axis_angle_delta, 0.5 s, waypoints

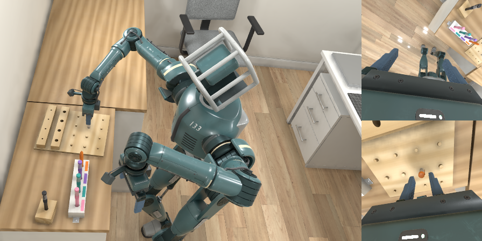R 372 -374 71, 0 0 -100, -42 -91 0, 34. L 440 254 451, 0 0 -100, 0 -100 0, 110. Base. Camera 734 791 1428, -41 -55 -72, -89 42 19

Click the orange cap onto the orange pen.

right position: 0.1 0.0 -2.8
left position: 0.0 0.0 0.0
base: 0.0 0.0 0.0
